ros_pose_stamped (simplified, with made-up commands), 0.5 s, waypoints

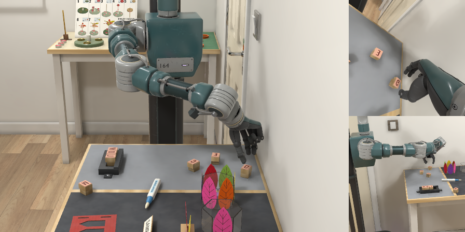R 558 186 69, 15 24 -96, -83 55 1, 46, tips 15 16 124, 24 77 126, 6 77 125, -10 40 66, -21 40 59. Base. Camera 1804 -141 676, -93 9 -36, 9 100 0
pose: {position: {x: 0.5580, y: 0.1863, z: 0.0692}, orientation: {x: -0.468, y: 0.872, z: 0.073, w: 0.126}}
gripper: {position: 0.0463}
thumb: {thumb_x: 0.0150, thumb_y: 0.0161, thumb_z: 0.1242}
index: {index_x: 0.0236, index_y: 0.0775, index_z: 0.1257}
middle: {middle_x: 0.0062, middle_y: 0.0772, middle_z: 0.1253}
ring: {ring_x: -0.0100, ring_y: 0.0400, ring_z: 0.0662}
little: {little_x: -0.0212, little_y: 0.0395, little_z: 0.0593}
base: {forward: 0.0000, left: 0.0000, turn_left: 0.000}

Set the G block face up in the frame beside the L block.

pose: {position: {x: 0.5585, y: 0.1844, z: 0.0547}, orientation: {x: -0.476, y: 0.867, z: 0.072, w: 0.129}}
thumb: {thumb_x: 0.0151, thumb_y: 0.0155, thumb_z: 0.1242}
index: {index_x: 0.0236, index_y: 0.0775, index_z: 0.1256}
middle: {middle_x: 0.0061, middle_y: 0.0767, middle_z: 0.1252}
ring: {ring_x: -0.0100, ring_y: 0.0400, ring_z: 0.0657}
little: {little_x: -0.0209, little_y: 0.0395, little_z: 0.0595}
base: {forward: -0.0002, left: 0.0000, turn_left: 0.000}
